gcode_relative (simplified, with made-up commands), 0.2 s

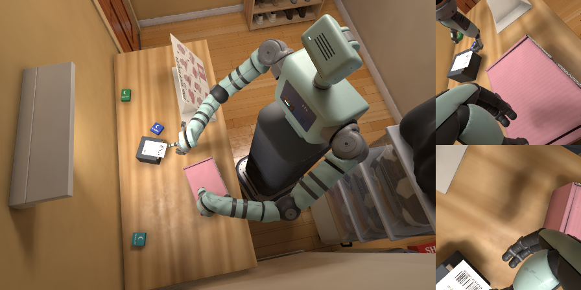R 558 -200 139, 65 -53 -54, -42 34 -84, 41, tips 13 12 104, 18 66 105, 3 66 105. L 537 95 143, -2 24 -97, -10 97 24, 26, tips 13 -20 104, 18 -59 105, 3 -59 105. Base. Camera 575 314 1300, -17 -34 -93, -87 49 -2

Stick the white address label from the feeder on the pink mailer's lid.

T1 G91 G1 X7.5 Y-8.8 Z-30.4 A-2.0 B-2.3 C-0.1 S31.7
T1 M100 (thumb) 0.1 1.6 0.0
T1 M100 (index) 0.0 -2.0 0.0
T1 M100 (middle) 0.0 -1.5 0.0
T2 G91 G1 X0.0 Y0.0 Z0.0 A0.0 B0.0 C0.0 S27.0
